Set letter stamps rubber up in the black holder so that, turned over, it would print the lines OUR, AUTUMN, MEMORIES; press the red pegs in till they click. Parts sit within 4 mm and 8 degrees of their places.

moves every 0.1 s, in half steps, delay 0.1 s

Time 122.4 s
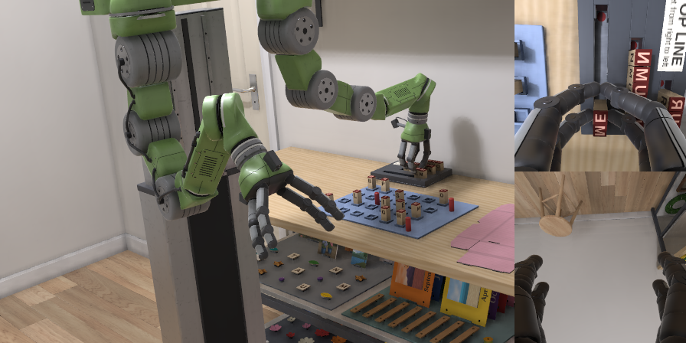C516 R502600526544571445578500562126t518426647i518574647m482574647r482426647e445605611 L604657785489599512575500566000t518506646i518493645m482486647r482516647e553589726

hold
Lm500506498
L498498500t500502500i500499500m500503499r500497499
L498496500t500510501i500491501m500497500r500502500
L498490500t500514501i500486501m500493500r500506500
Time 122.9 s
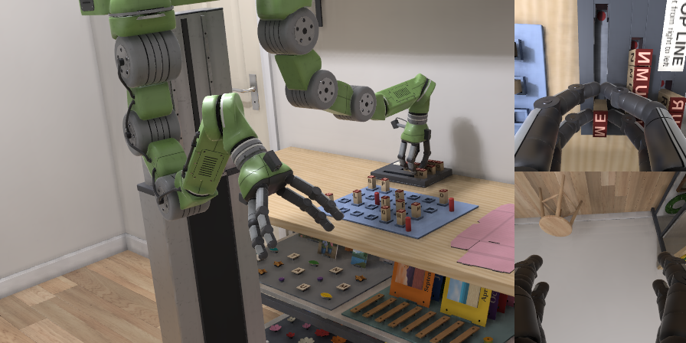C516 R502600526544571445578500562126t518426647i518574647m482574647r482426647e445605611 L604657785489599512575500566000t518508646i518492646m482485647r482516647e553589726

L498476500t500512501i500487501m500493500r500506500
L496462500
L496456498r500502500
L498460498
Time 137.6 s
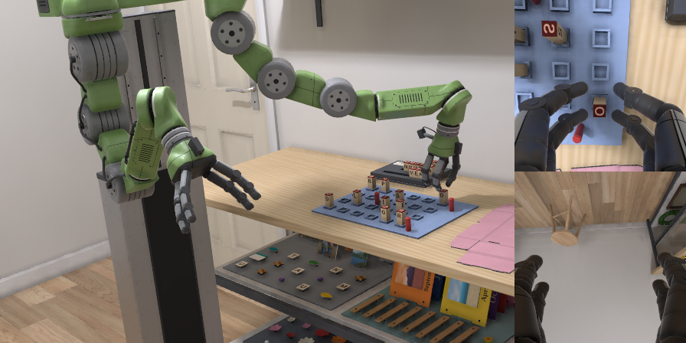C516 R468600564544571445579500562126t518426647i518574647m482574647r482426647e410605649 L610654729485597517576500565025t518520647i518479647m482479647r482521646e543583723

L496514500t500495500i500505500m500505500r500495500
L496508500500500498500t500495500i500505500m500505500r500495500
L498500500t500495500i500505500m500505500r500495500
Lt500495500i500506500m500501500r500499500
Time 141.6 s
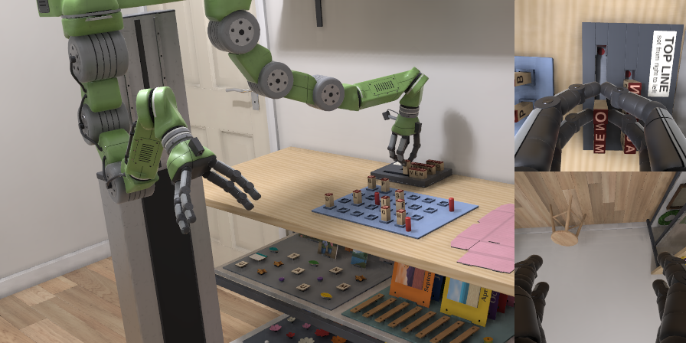C516 R468600564544571445579500562126t518426647i518574647m482574647r482426647e410605649 L598652791486598516575499566000t518507646i518493646m482486647r482516646e535585751

L500516496
L500514496
L498510498
L498506500
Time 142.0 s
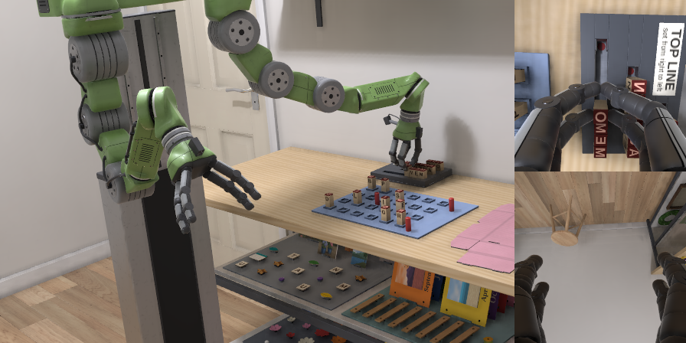C516 R468600564544571445579500562126t518426647i518574647m482574647r482426647e410605649 L598655791486598516575499566000t518507646i518493646m482486647r482516646e535586751

hold
L498500500
hold
hold
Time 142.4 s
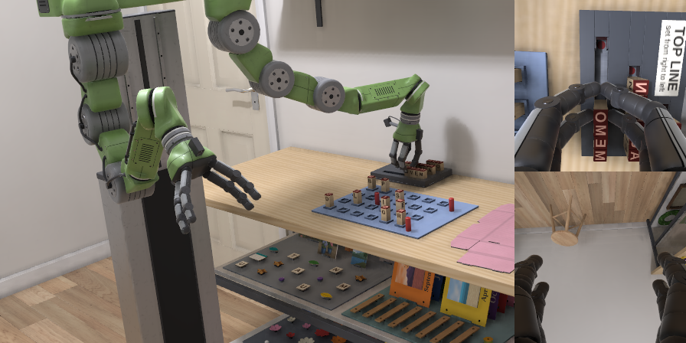C516 R468600564544571445579500562126t518426647i518574647m482574647r482426647e410605649 L598657791487598516575499566000t518507646i518493646m482486647r482516646e535586751

L496496500m500505498
Lt500502500i500499500m500502499r500497499
L498494500t500510501i500491501m500497500r500502500
L498490500t500514501i500485501m500493500r500506500
L496476494t500512500m500493499r500506500
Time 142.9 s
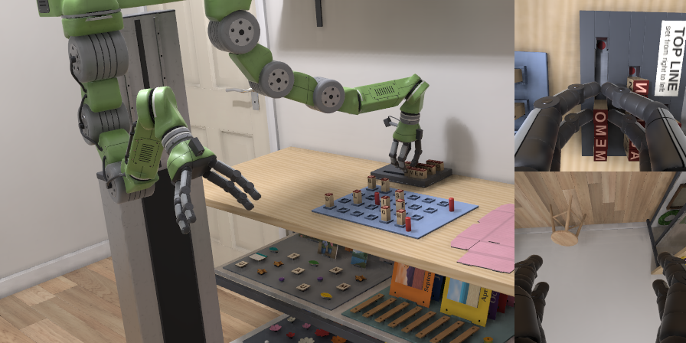C516 R468600564544571445579500562126t518426647i518574647m482574647r482426647e410605649 L598656791487598516575499567003t518510646i518491646m482484647r482517646e535586751

L493462484m500495500
L487460461t500502500
Re500502500 L482468431502500502500e476508461
L474482399502500504500
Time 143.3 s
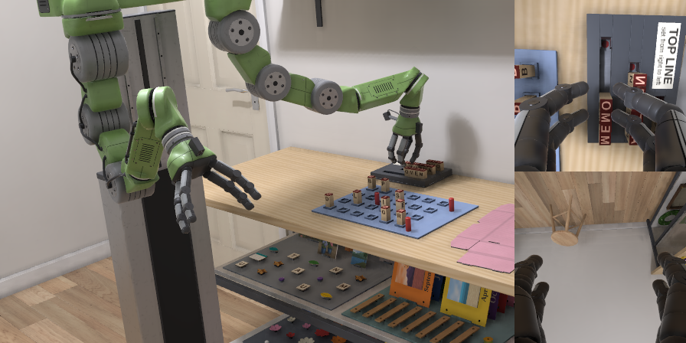C516 R468600564543571445579500562126t518426647i518574647m482574647r482426647e410605649 L596649785487598517575498566028t518522646i518479647m482478647r482522646e531588746

L468492378
L466500368500500504500
L466500368500500504500
L466500368500500506500
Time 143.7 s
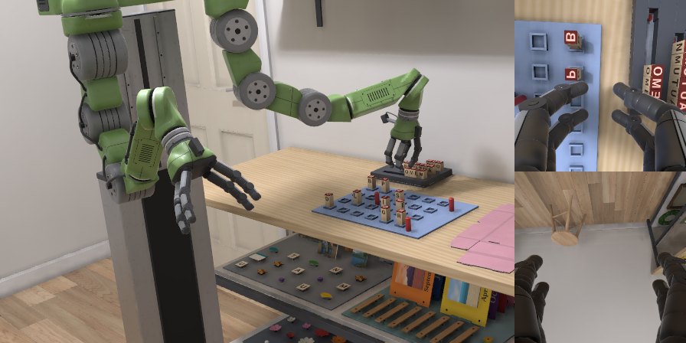C516 R468600564543571445579500562126t518426647i518574647m482574647r482426647e410605649 L591648763486597518575498566028t518522647i518478647m482478647r482522646e524592736

L466500368500500506500
L467500366500500504500
L465500366502500504500
L465500366
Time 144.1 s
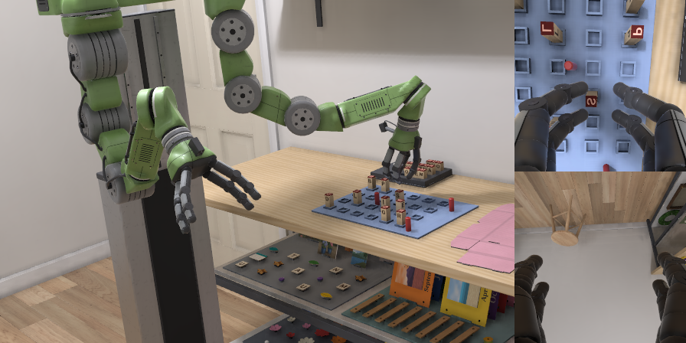C516 R468600564543571444579500562126t518426647i518574647m482574647r482426647e410605649 L583648732484597520575499566028t518522647i518478647m482478647r482522646e516594723

L466500368500500504500
L468504382
L474510399500500504500
L481520427
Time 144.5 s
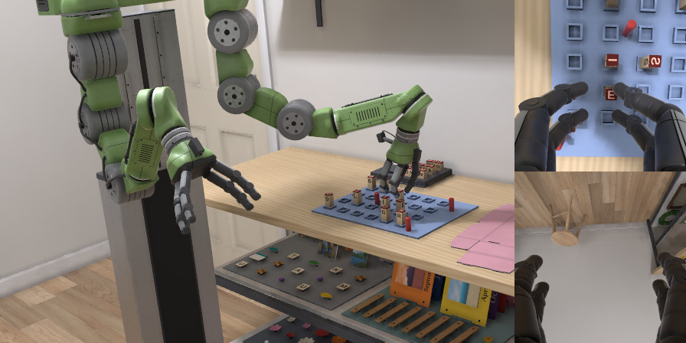C516 R468600564544571445579500562126t518426647i518574647m482574647r482426647e410605649 L576648706482596522576499565028t518522647i518478647m482478647r482522646e514595715

L489524457
L495516482
hold
hold
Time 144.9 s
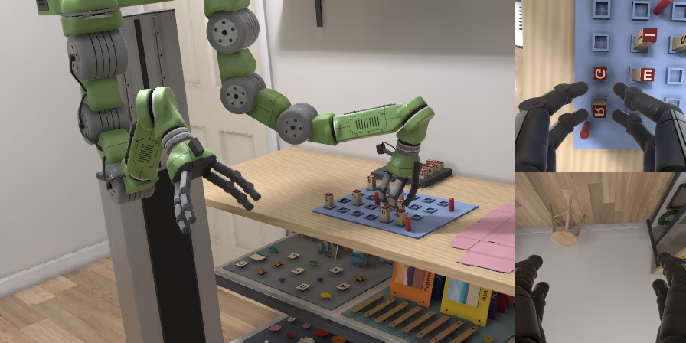C516 R468600564544571445579500562126t518426647i518574647m482574647r482426647e410605649 L574652697481596522576500565028t518522647i518478647m482478647r482522646e514596712

L496498502500500500500
hold
L498500500t500497500i500503500m500503500r500497500
L498508500t500495500i500506500m500505500r500495500
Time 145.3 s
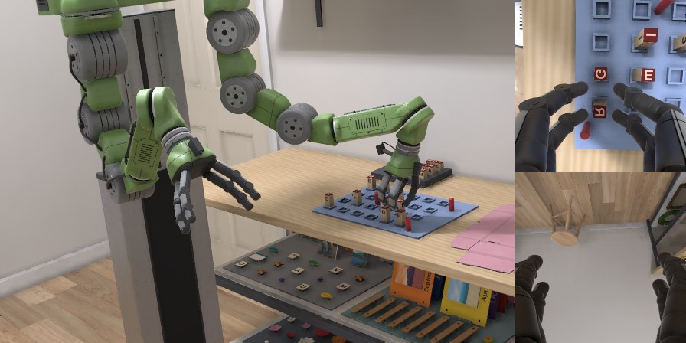C516 R468600564544571445579500562126t518426647i518574647m482574647r482426647e410605649 L573652697481596522576500565027t518521647i518479647m482478647r482522646e514596712

L496516500t500495500m500505500
L496520500t500495500i500506500m500505500r500495500
L498516500t500495500i500506500m500505500r500495500
L498508502t500495500i500506500m500505500r500495500
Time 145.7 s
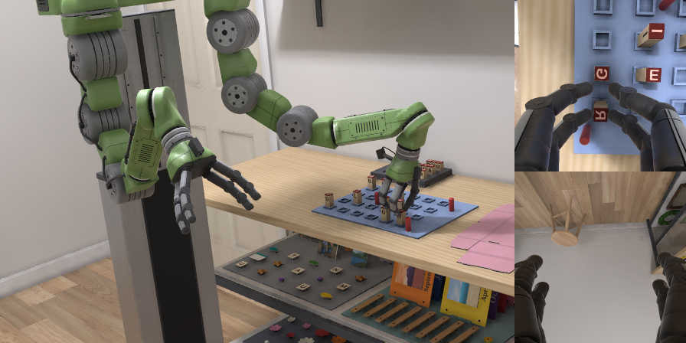C516 R468600564544571445579500562126t518426647i518574647m482574647r482426647e410605649 L573656697481596522576500565013t518514647i518486647m482484647r482516647e514598712

Lt500495500i500506500m500501500r500499500
Lt500495500i500506500r500500499
Lt500495500i500506499
Lt500495500
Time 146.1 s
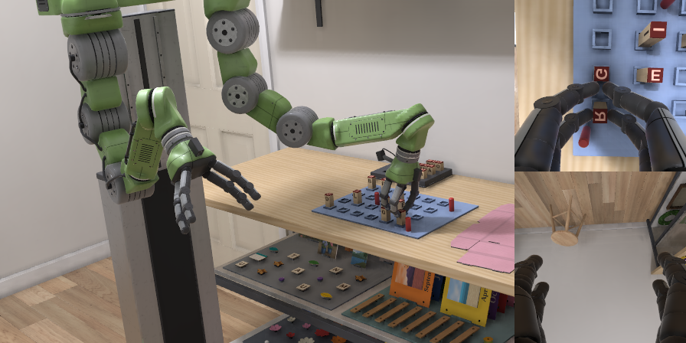C516 R468600564544571445579500562126t518426647i518574647m482574647r482426647e410605649 L573657697481596522576500565000t518508647i518493647m482484647r482517647e514598713

Lt500498499i500504498m500506498r500495499
Lt500495496i500510495m500512495r500489496
Lt500499498i500505498m500507498r500494499
hold
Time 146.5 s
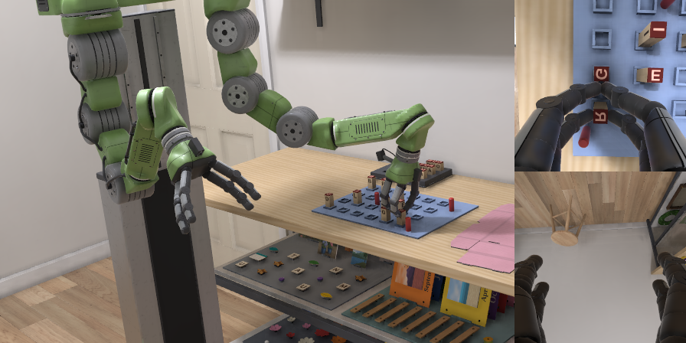C516 R468600564544571445579500562126t518426647i518574647m482574647r482426647e410605649 L573657697481596522576500565000t518507646i518495646m482486646r482516646e514598713

Lm500505498
L498494500r500494498
L498488500
L498466500
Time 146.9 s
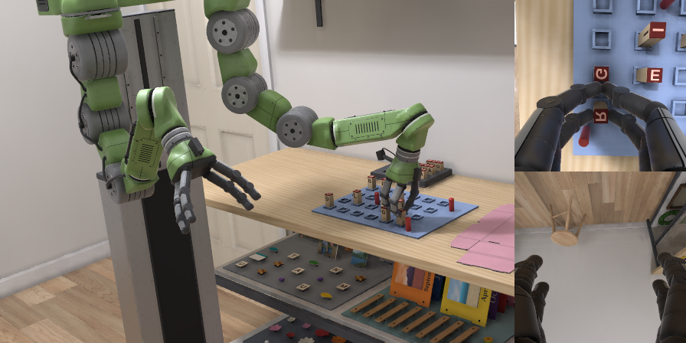C516 R468600564544571445579500562126t518426647i518574647m482574647r482426647e410605649 L573656697481596522576500566000t518508646i518495646m482486646r482516647e514598713

L498446504
L501436516
L504440536
L510458567
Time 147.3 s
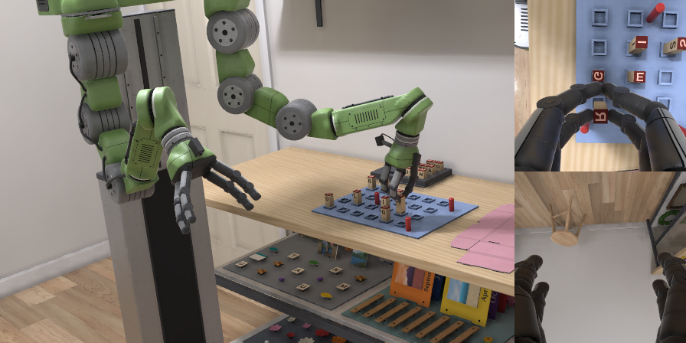C516 R468600564544571445579500562126t518426647i518574647m482574647r482426647e410605649 L574644701481596522576500565000t518508646i518495646m482486646r482516647e514591714

L516478595
L519492617
L522496629
L524498633
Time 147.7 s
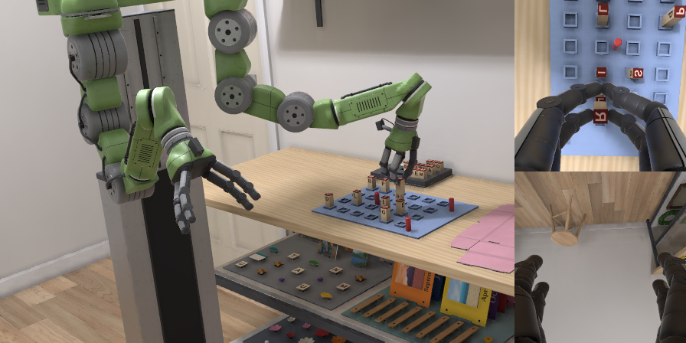C516 R468600564544571445578500562126t518426647i518574647m482574647r482426647e410605649 L578641720481596521576501566000t518508646i518495646m482486646r482516647e514590719

L524498633502498500500
L522498633
L523498635
L523498635
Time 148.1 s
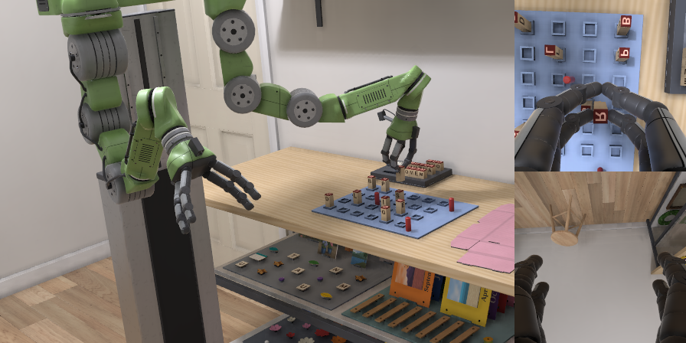C516 R468600564544571445578500562126t518426647i518574647m482574647r482426647e410605649 L585641752480596521575501566000t518508646i518495646m482486646r482516647e521589731

L523498635502500498500
L522498633
L524498629
L521498615
